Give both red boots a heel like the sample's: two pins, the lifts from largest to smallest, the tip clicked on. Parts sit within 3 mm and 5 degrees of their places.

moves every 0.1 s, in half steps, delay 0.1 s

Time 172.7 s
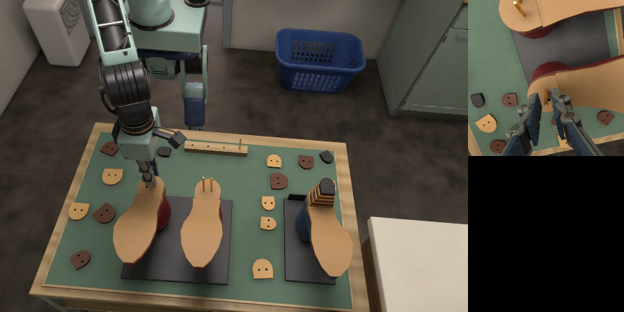C555 R462676358500600500495500400017e437579438

R509470504
R519460512
R542470531501498502500
R562490554501498502509
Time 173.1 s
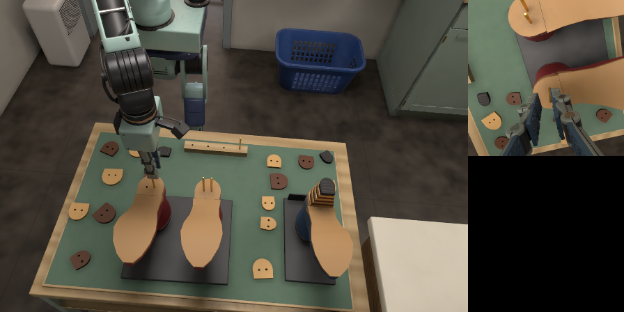C555 R466669361500600500495500400017e439575441

R577510571
R580524583
R577534587
R578538588
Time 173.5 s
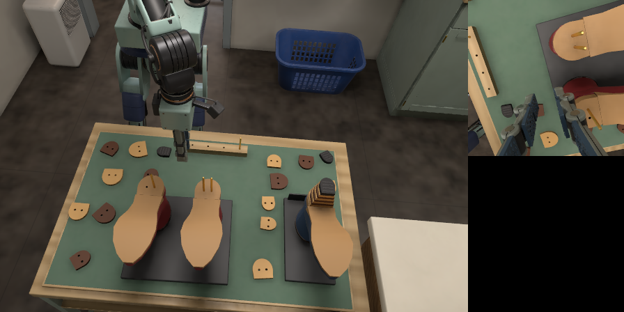C555 R482672376500600500495500400026e444569447

R577542587
R576548585
R577552582
R576556580
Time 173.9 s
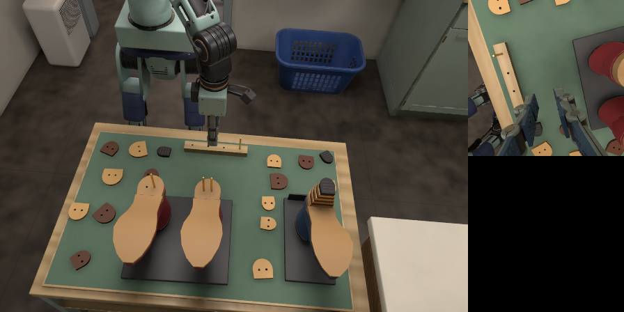C555 R499682395499600500495500400026e451565453

R567560574
R559562565
R548560553
R533552536499500498500
